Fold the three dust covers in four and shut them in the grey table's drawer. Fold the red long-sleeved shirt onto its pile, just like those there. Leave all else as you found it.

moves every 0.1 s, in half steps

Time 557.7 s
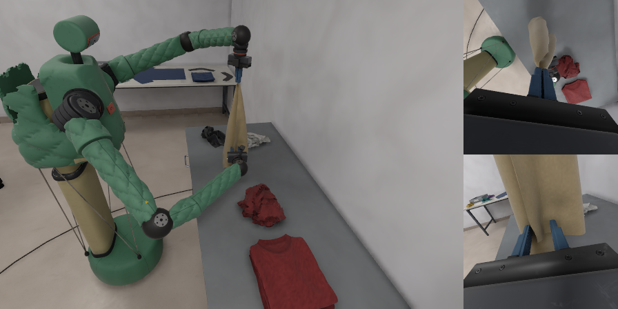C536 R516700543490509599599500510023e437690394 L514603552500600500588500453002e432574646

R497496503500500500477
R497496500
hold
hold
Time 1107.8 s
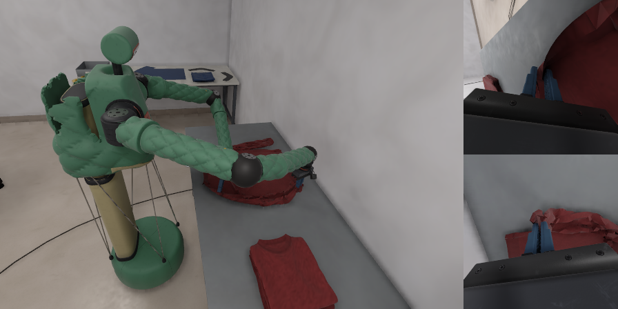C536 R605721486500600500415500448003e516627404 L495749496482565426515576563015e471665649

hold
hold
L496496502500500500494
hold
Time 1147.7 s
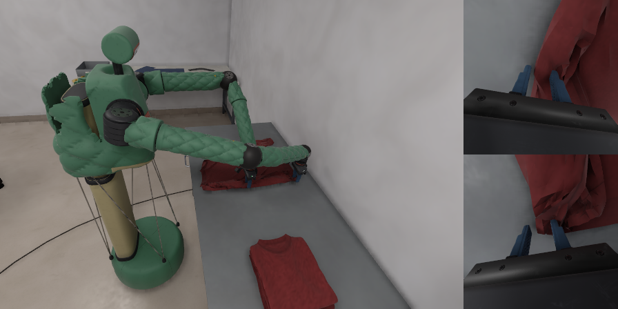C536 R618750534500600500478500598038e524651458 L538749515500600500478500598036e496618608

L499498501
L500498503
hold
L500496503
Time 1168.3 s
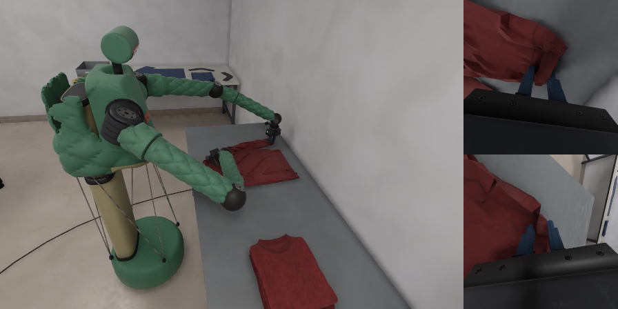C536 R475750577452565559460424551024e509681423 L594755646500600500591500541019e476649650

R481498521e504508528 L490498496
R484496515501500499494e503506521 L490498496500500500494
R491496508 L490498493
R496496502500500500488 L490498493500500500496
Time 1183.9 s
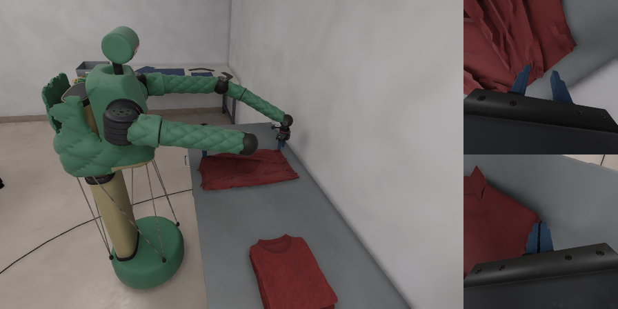C536 R466749582500600500438500578002e522650480 L601734601500600500567500574039e486635636

L490492526500462500500
L491496525500462500500
L491498525500462500500
L491496525500464500500
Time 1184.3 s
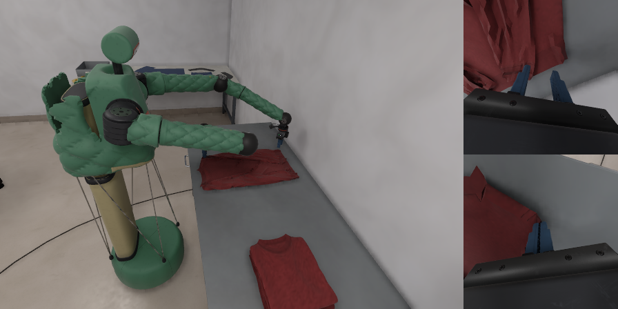C536 R466749582500600500438500578002e522650480 L600734607501600500545500589039e484634640

L490496526500464500500
L490496526500462500500
L491496525501462501500e508514483
L493496526501462501500
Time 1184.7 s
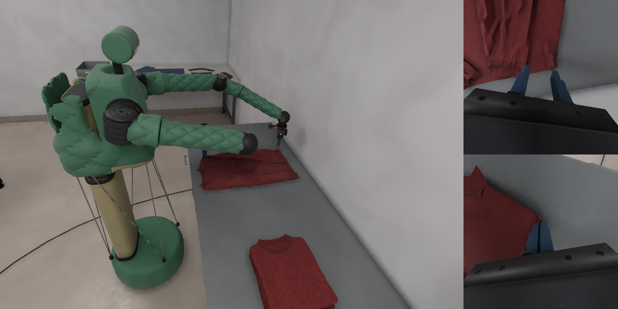C536 R466749582500600500438500578002e522650480 L599734612500600500520500598039e482633643

L494494522500470500500
L492496515500478500500
L495496506
hold
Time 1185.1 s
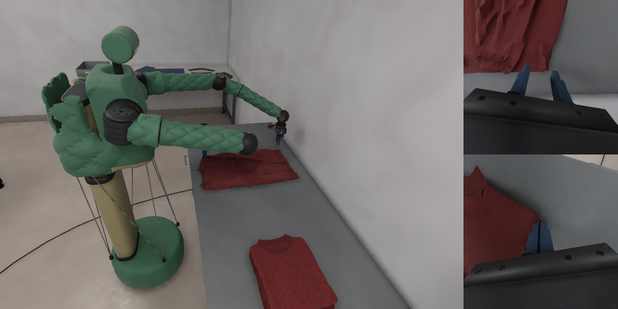C536 R466749582500600500438500578002e522650480 L598734616500600500503500600039e481633645

hold
hold
hold
L500508500501496499500
L503522505501492499500
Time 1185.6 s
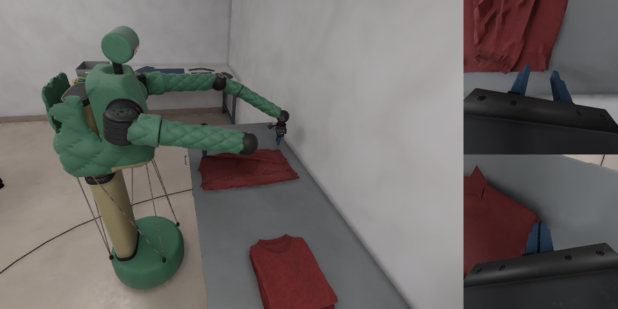C536 R466749582500600500438500578002e522650480 L598735616500600500501500600039e481633644

L505542510500486500500
L508550512500484500500
L508546509500486500500e520554445
L505536507500490500500
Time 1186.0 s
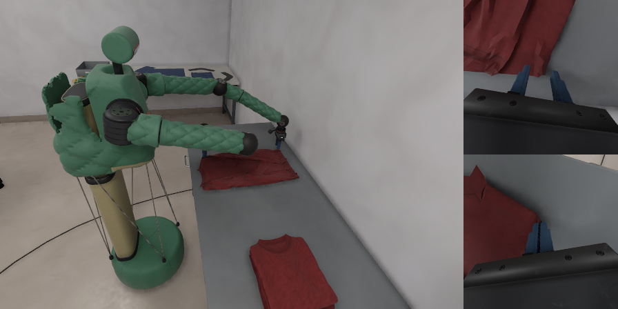C536 R466749582500600500438500578002e522650480 L600745619500600500492500600039e483640640

L501534501501494499500
L497542500
L497538497
L499524499
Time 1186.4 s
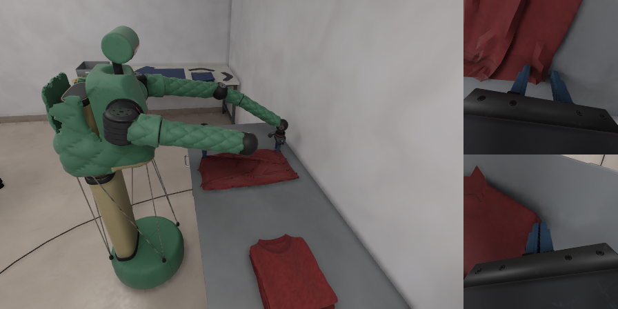C536 R466749582500600500437500578002e522650480 L601754619500600500490500599039e484646636

L497510497
L496500499
hold
hold
L498498496500500500495
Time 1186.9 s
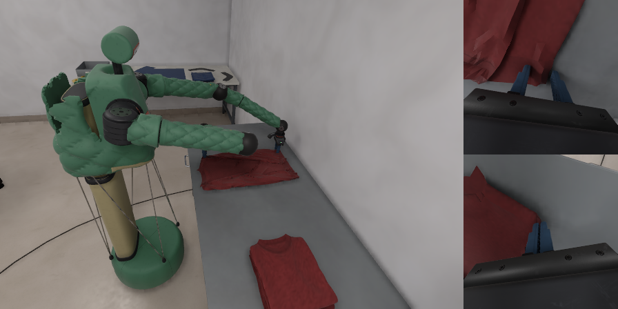C536 R466749582500600500438500578002e522650480 L601755619500600500490500599039e484647636

L498496493500500500489
L498496490
L498496490503500500491
L498496490
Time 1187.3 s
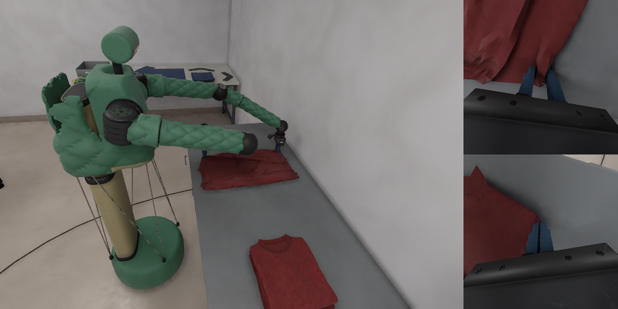C536 R466749582500600500438500578002e522650480 L601755618500600500490500599023e484648635

L498496490500500500494
L498498490
L498498493500500500495
L497496492
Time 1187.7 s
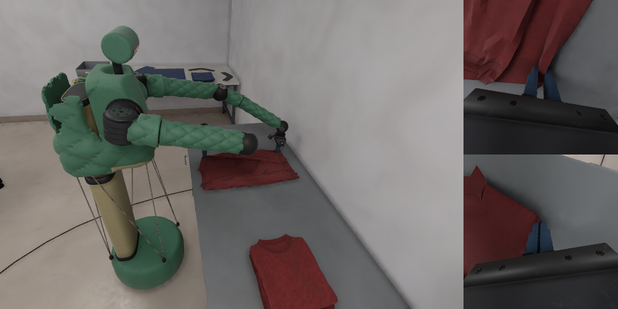C536 R466749582500600500438500578002e522650480 L601755616500600499490501599011e484648635

L497496492501500499496
L498498490
L500498492
hold
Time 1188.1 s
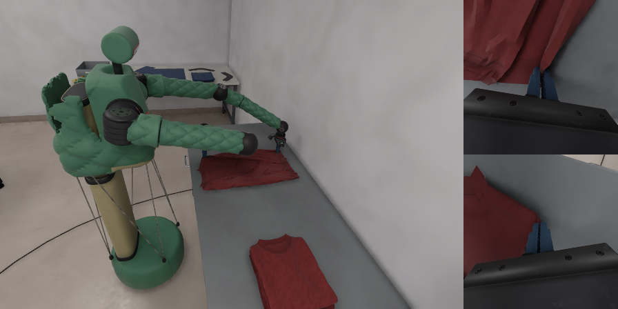C536 R466749582500600500438500578002e522650480 L601755615501600500490500599005e485648635

L497498495
hold
L497496497500500500495
L498496496
L497498495
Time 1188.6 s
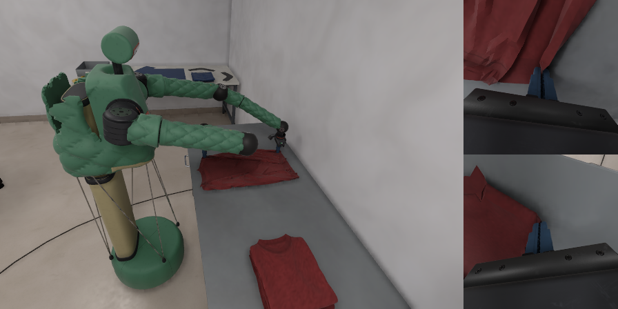C536 R466749582500600500438500578002e522650480 L601755615501600500490500599003e485648634

hold
hold
hold
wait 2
R500490494506502500500 L498490496506500500500
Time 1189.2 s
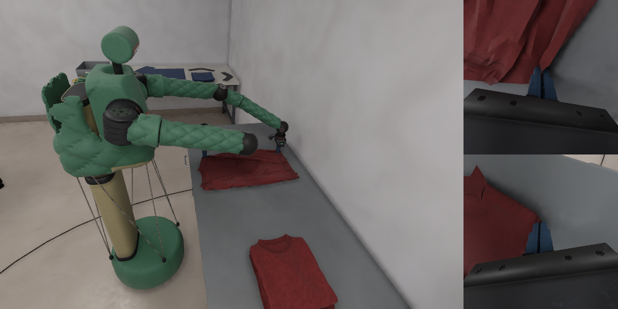C536 R466749582500600500438500578002e522650480 L601755615501600500490500599003e485648634

R501484490511504502500 L500482492510500498500e516502464
R501476484520508505500 L502470486514498496500e519490464
R500472479526508507500 L503462484518498495500e523484462
R501474474527506508500 L505464483521496495500
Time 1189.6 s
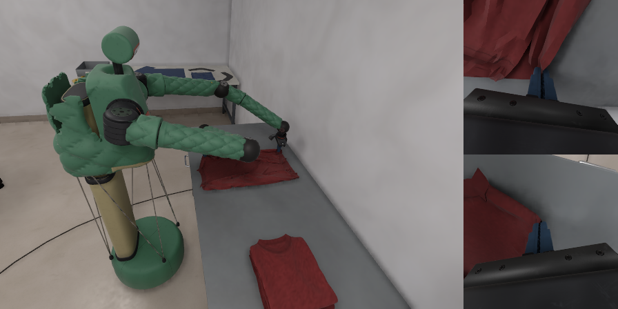C536 R467745579497599515441486580002e524651468 L602750613503599510488490599003e486641633

R501480474529502507500 L503468481522496493500
R503486473529500507500 L503474479524496494500
R504488474529500507500e492520401 L503480479525496493500
R504490471529500507500e487522400 L507482474525494493500
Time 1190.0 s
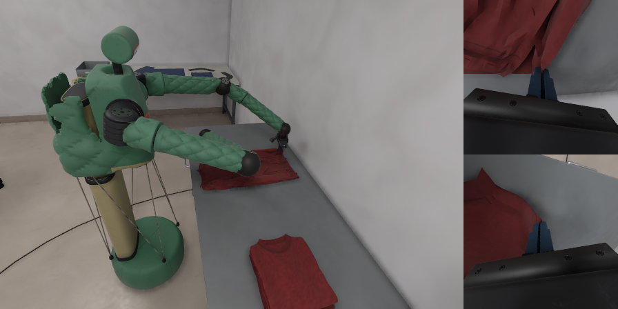C536 R468742574492594534443468576002e523655449 L603745609507596527485474595003e489635629

R504492471529500507500e482528400 L506484476524494492500
R503496473529502507500e478532402 L504490474524496492500e521526441
R503498473529504510500e472532405 L504492474524496492500e517538442
R503504476529504510500e469534408 L503498473524494492500e516544437
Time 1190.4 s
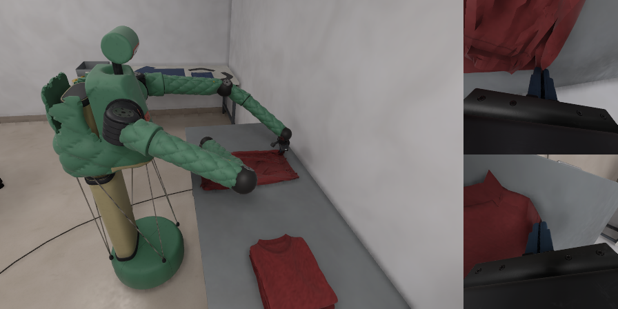C536 R469742568488584552447450568002e518661429 L605744603511590542479460589003e492634621

R503508476527504508500e467534414 L504502474524494492500e516548434
R502510477527504508500e464534420 L504506474524496492500e513556434
R502512477527504508500e463532427 L503510476524496492500e512558430
R503520479526504510500 L503514479524498492500e510560429
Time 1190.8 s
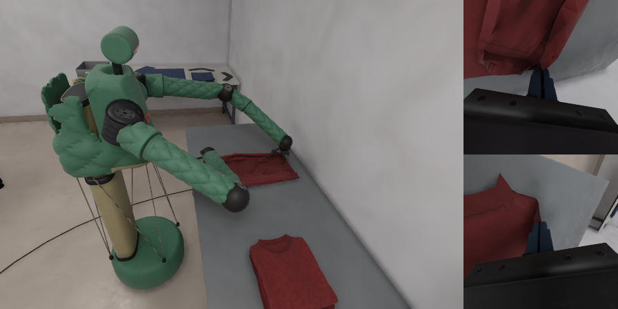C536 R470744563485572568452435559002e510669412 L606746598515581557474447581003e494639613

R502526480523506510500 L502516477522500493500e507570432
R501524484518504510500 L500516482517500496500e503562436
R499518489513504506500 L499512489511500497500
R498508496507502504500 L498504496507500498500
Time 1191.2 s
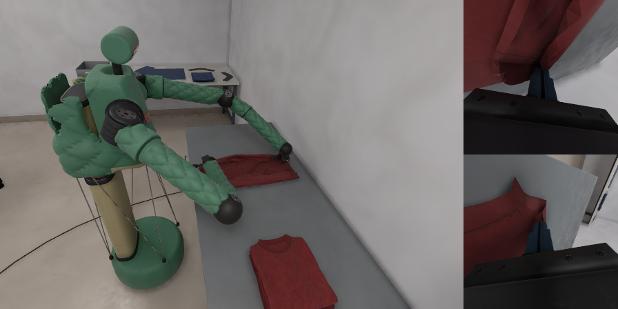C536 R471749560483563576458426552002e504675402 L607750594517574566472440575003e495646605

R496504499 L497500500
L497496503501500499500
hold
hold
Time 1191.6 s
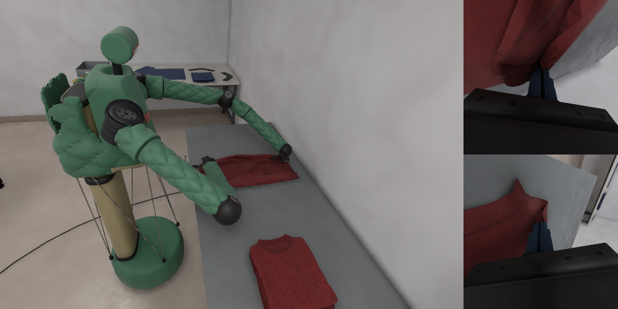C536 R471749560483562576458425552002e503676401 L607750594517573566472439574003e495647604

hold
hold
R495498503
R495498506
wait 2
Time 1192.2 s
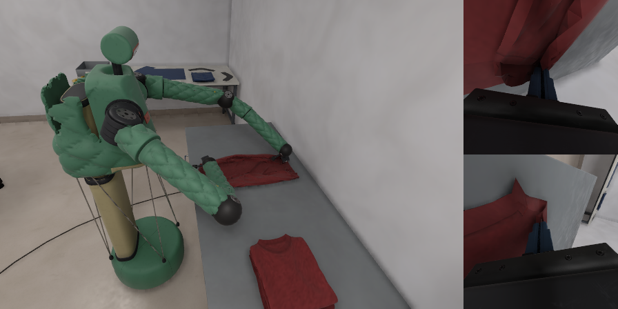C536 R470749560483562576458425552002e503676402 L607750594517573566472439574003e495647604

hold
L497496500500500500510
L497496500500500500506
hold
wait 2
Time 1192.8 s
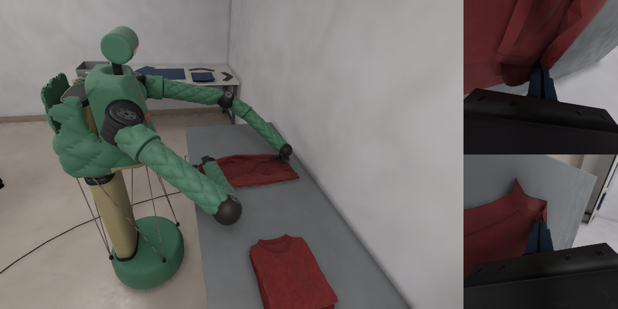C536 R471749560483562576458425552002e503676402 L607750594517573566472439574003e495647604

hold
hold
hold
L496496502499500499510
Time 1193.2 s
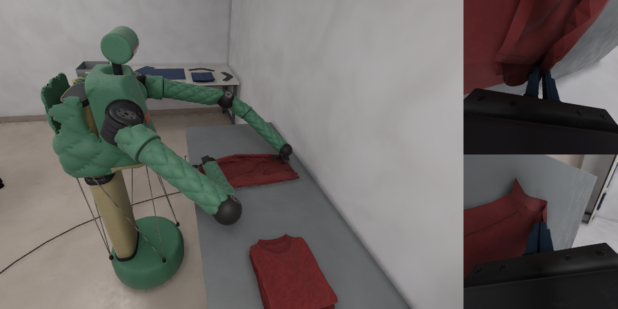C536 R471749560483562576458425552002e503676402 L607750594517573566472439574008e495647603

hold
L497496503500500500500
hold
hold
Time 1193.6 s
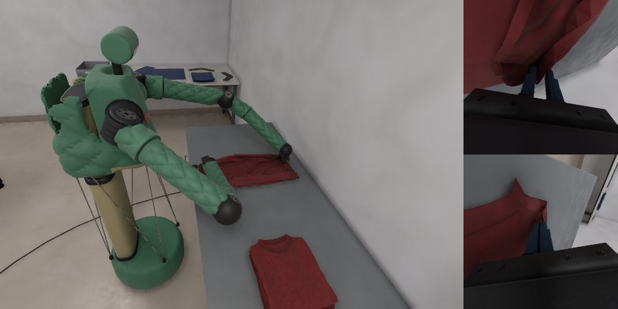C536 R471749560483562576458425552002e503676402 L607750594517573566472439574018e495647604

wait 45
L496494499
L492482488
L487468478499500499503
L476454473494500500500
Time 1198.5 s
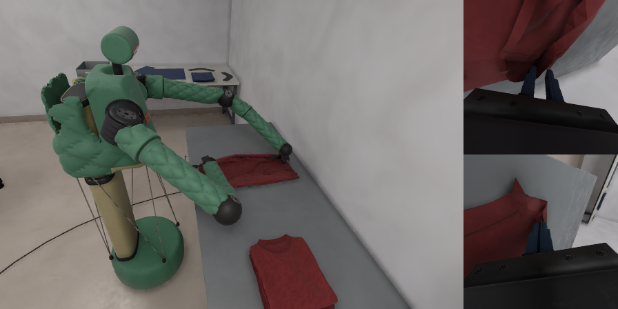C536 R471749560483562576458425552002e503676402 L606747592517573566472440575018e496644605

L458450475489500503507
L437452492479500505500e487464569
L421458513471500509503e474464598
L414460525467498510500e464466610
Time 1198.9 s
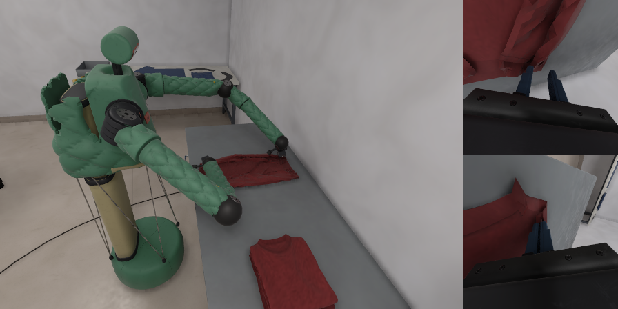C536 R470749560483562576458425551002e503676402 L595738590515581556474448582028e492633622

L411464522467498510504e458476604
L410468516468500509500e453488600
L409472515468500509500e446496599
L407484511472500507500e448500585
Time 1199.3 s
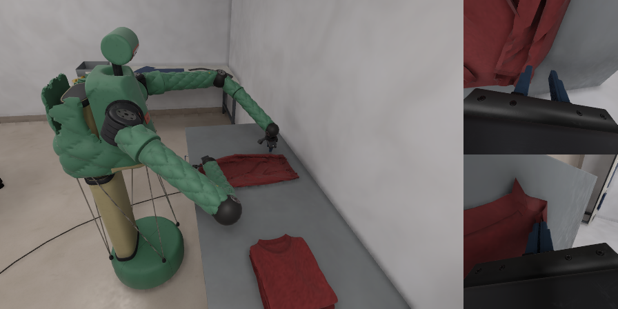C536 R470749560483562576458425552002e503676402 L577732593510592537477466591032e481627645

L404490511478498507500e452502575
L401504506481500507500e454512563
L402510504482500505503e452520562
L402502504482500505500e451512558
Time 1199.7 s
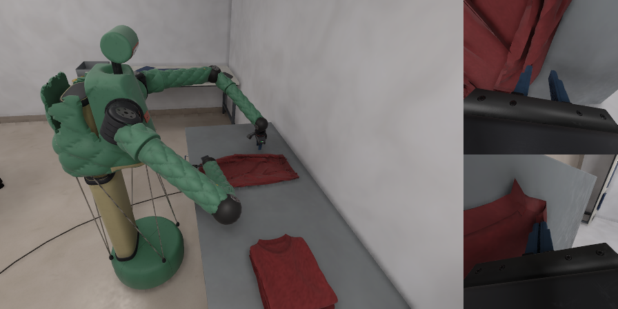C536 R471749561483562577458425551002e503675402 L559731595507597523478479595032e470625661

L398512503482500505504e448524558
L401502503482500505500e449512554
L397510502482500505500
L402504501482500505500
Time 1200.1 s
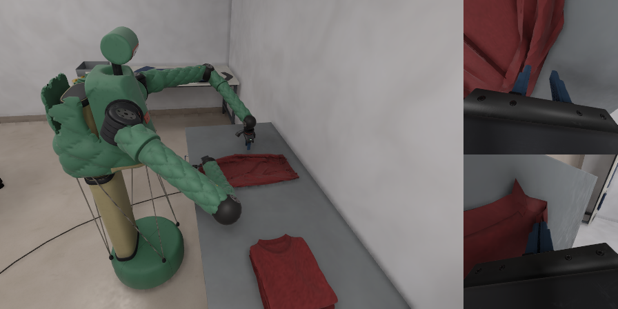C536 R470749561483562576458425552002e503676402 L539733595504599511478490597036e458627674

R497496500 L404504503483498507500
L418506502485500505500e454516537
L441502501489500503500e467512524
L469500499e486508509
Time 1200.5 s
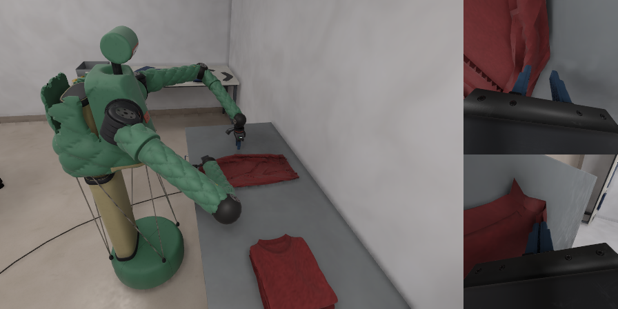C536 R470749561483562576458425552002e503676402 L523734596501600501478499598036e447629684

Le501510499
hold
hold
hold
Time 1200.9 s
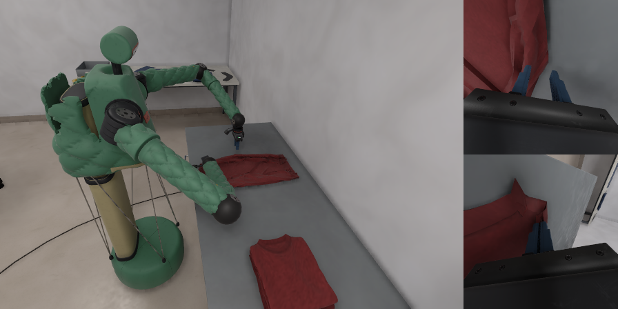C536 R470749561483562576458425552002e503676402 L521735596501600500478500598036e446630685

hold
L496506502
L496520504
L496534507
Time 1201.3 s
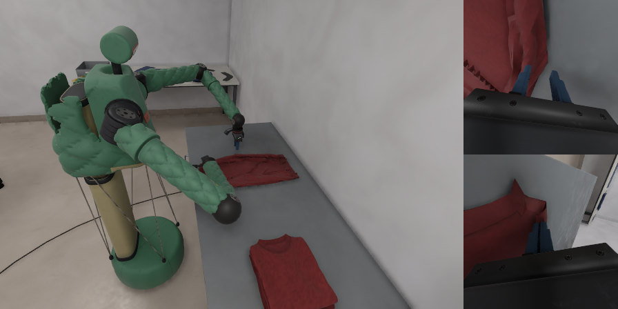C536 R470749561483562576458425552002e503676402 L521737596501600500478500598036e445631685

L496542510500500500497e507526493
L496538510e507522493
L496532507e512516489
L497536500
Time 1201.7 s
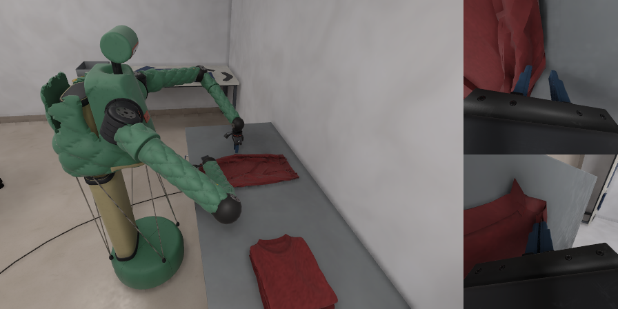C536 R470749561483562576458425552002e503676402 L521745598500600500478500598033e446634684

L498546496
L500542494
L498532496500500500494
L500514494
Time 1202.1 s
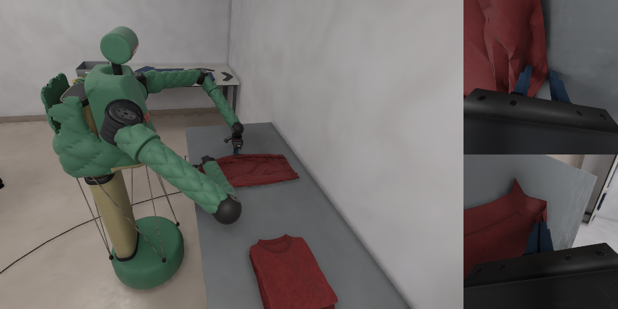C536 R470749561483562576458425552002e503676402 L521753598500600500478500598033e447639682

L500504494500500500487
L500500492
L500500492500500500493
L501500490
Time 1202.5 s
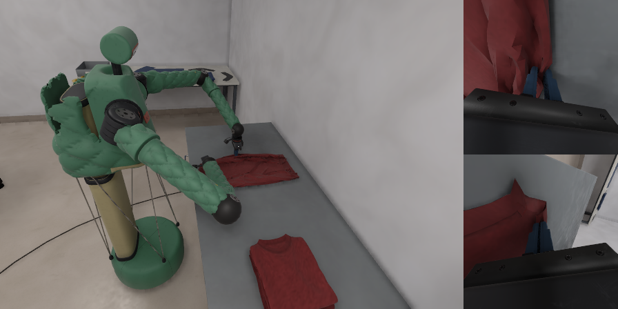C536 R470749561483562576458425552002e503676402 L521754596500600500478500598013e448640682

L500500492500500500495
L500500492
L500500492500500500495
L500500492
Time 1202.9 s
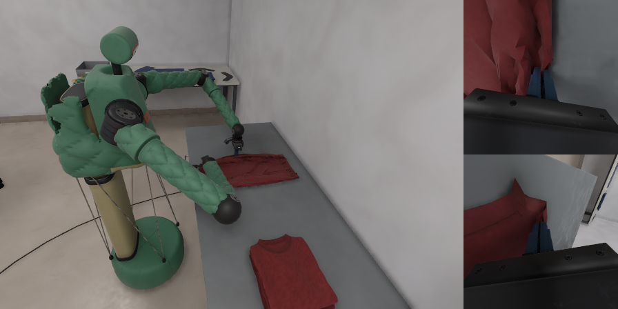C536 R470749561483562576458425552002e503676402 L521754595500600500478500598004e449640681

L498500493
hold
hold
hold
L497488497503500500500
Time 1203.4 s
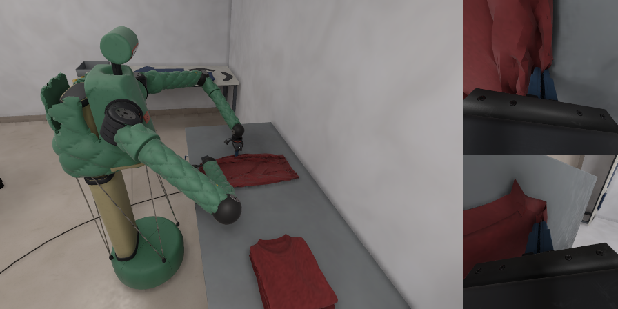C536 R470749561483562576458425552002e503676402 L522754594500600500478500598004e449640681

L498474496507500501500
L498456496509500502500e520476486
L500444494511500502500e525466484
L501440490511500502500
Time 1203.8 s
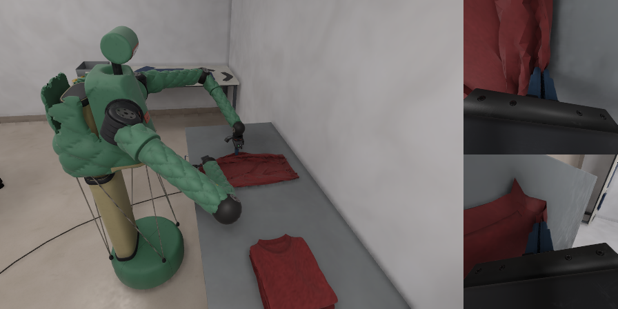C536 R470749561483562576458425552002e503676402 L522747594499600505478495597004e451635680

L502444483514500505500
L504450477519498506500
L507456468523500504500
L509466463524500506500
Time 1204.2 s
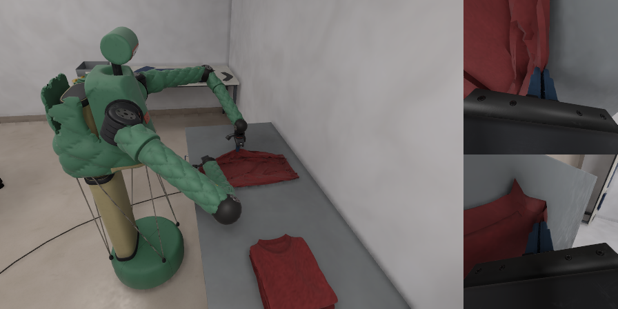C536 R470749561483562576458425552002e503676402 L523737590496598517478482596004e459629674

L510472458524500506500e568480430
L510482456526500504500
L509492454526500504500
L507506453526500507500
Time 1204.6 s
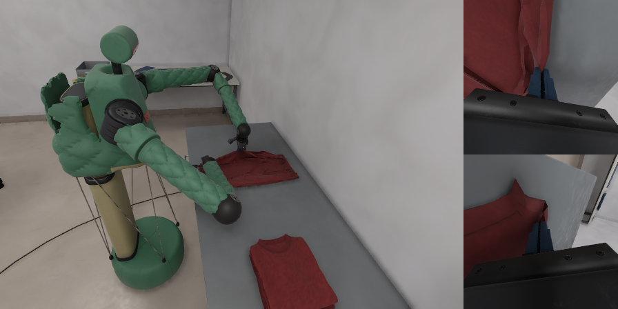C536 R470749561483562576458425552002e503676402 L525734581493594534479465592004e471625660

L510512453526500507500
L509520454526500504500
L510524456524500503500e557524403
L509526460521500503500e549526409
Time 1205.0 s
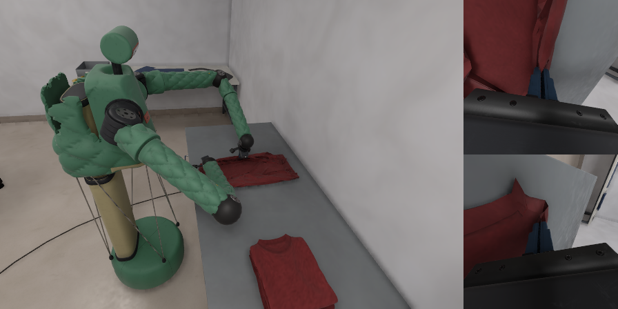C536 R470749561483562576458425552002e503676402 L528738572489586550481449584004e483628642

L508530461519500503500e542532414
L505536464517500505500e536538417
L505536467517500505500
L503530476513500504500
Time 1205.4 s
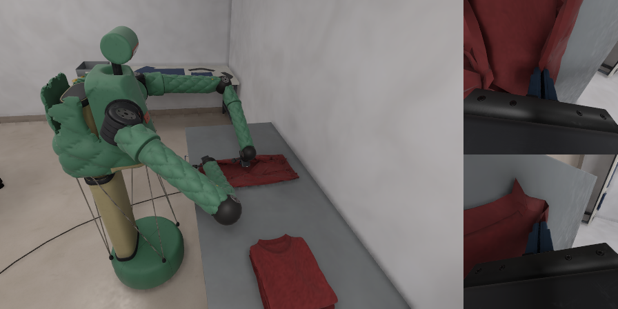C536 R470749560483562576458425552002e503676402 L529745564486578561483438576004e490634626

L502520483510500501500
L500510492
hold
hold
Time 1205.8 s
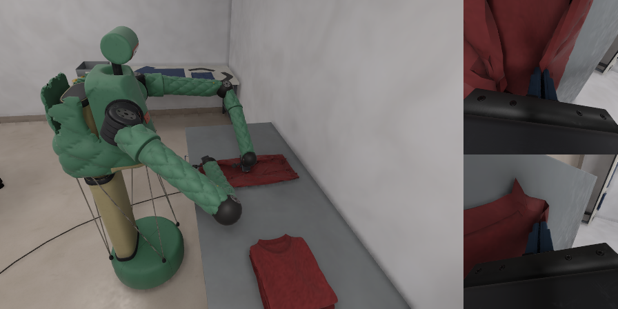C536 R470749560483562576458425552002e503676402 L530748561486575564483434573004e492637621

hold
hold
hold
L499500504
hold
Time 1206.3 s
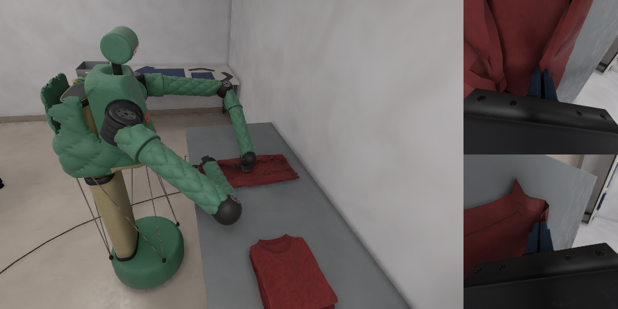C536 R470749560483562576458425552002e503676402 L530749561486575564483434573004e492637621

hold
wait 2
R497500500 L499498499
R497502497 L500500494
R498504496 L501502490
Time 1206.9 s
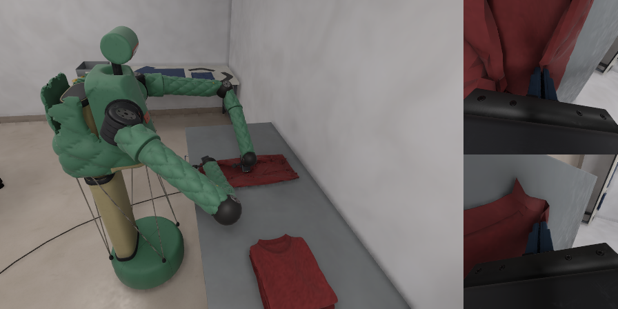C536 R471750560483562576458425552002e503676402 L530749561486575564483434573004e492637621

R500504497500500500510 L501504487
R499502499500500500508 L499502489
R497500500500500500513 L500502492500500500510
L500498497500500500506
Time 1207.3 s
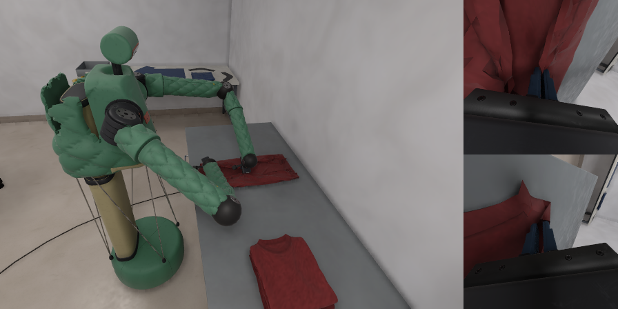C536 R471750559483562577458425551010e503676401 L531750559486575564483434573004e493638619

L499498499
hold
hold
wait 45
R497496500 L499498501500500500509
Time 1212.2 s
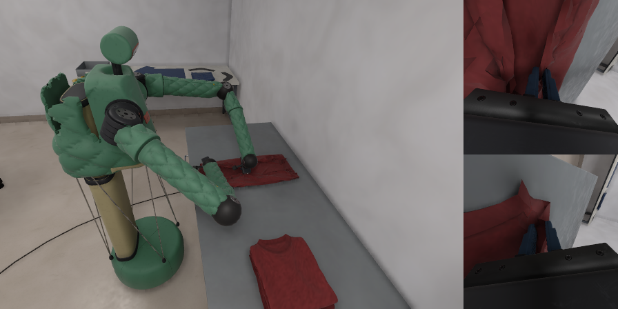C536 R471750559483562577458425551018e503676401 L531750558485575564483434573009e493639618

R501486487
R505474470500500500503 L497496500
R516458452496498499500 L498486493
R529448440491498495507 L501474484
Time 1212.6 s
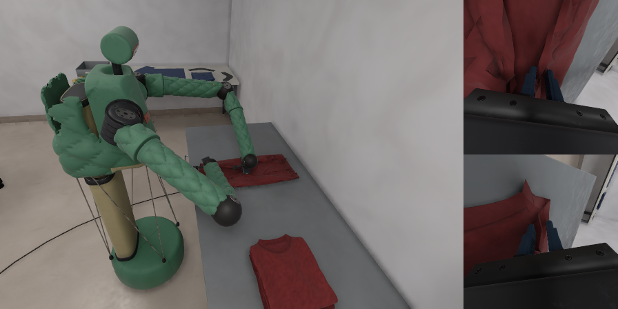C536 R473746554483563576458426552021e503669396 L531750558485575564483434573018e493638618

R548446441484496491500e524386473 L506462478
R558450444478494491505e526382486 L509456478499502499505
R565448448474494490500 L517452493492504500500
R567450450472494489504 L519456515483508501503
